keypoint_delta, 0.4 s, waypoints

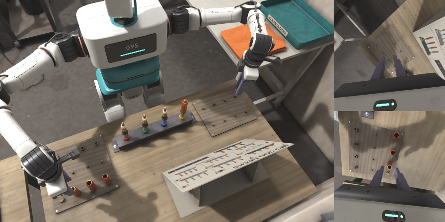R -321 875 211, 0 100 0, 45 0 -89, 40. L 340 822 620, 0 100 0, -13 0 -99, 29. Base. Camera 991, 3 85 52, 100 -3 0

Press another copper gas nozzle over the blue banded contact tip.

R499509500498501498503501501 L500500500 B500500500
